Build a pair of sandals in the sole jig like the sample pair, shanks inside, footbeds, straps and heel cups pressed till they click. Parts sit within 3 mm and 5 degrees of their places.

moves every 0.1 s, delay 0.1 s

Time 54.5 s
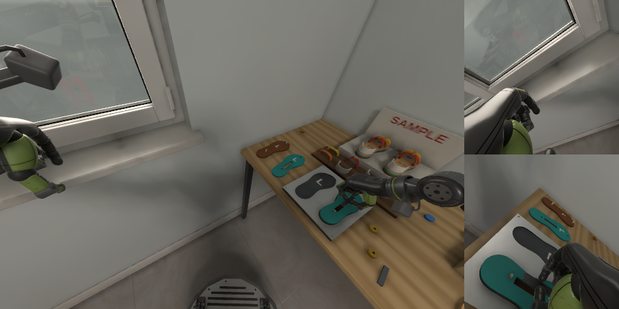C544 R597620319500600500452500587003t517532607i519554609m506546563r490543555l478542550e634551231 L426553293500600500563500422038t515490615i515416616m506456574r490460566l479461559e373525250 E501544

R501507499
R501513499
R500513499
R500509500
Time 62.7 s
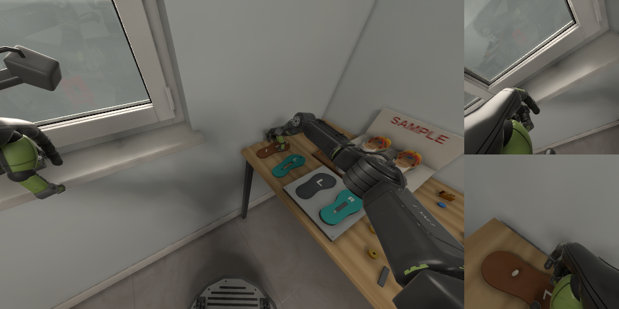C544 R553631400500600500452500588035t515512612i515581612m506543574r490540566l479539559e582576307 L426554293500600500563500422038t515490615i515416616m506456574r490460566l479461559e373525249 E501544

R500507498
hold
R501499499
Rt501505495
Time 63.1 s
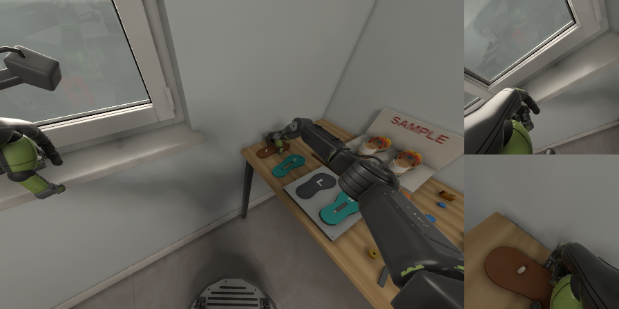C544 R552636400500600500453500588036t515512612i515582612m506543574r490540566l479539559e581578307 L426554293500600500563500422038t515490615i515416616m506456574r490460566l479461559e373525249 E501544

hold
R501499499t500503497
Rt499502502i501494499m500500499r500500499l500500499
Rt499502503i501492499m500500498r500500498l500501498
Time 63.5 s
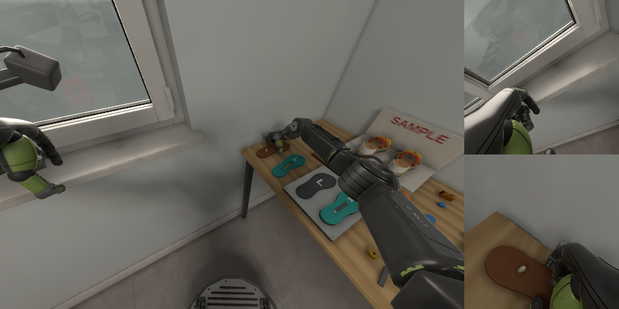C544 R552636400500600500453500588032t516515608i515582612m506543574r490540566l479539559e581578307 L426554293500600500563500422038t515490615i515416616m506456574r490460566l479461559e373525249 E501544

R501498499t499504500i501491496m500500497r500500497
R501498499t500506499m500500497l501501498
R501497499i501493497m500500497r500501498l501500498
R501494499t500508498
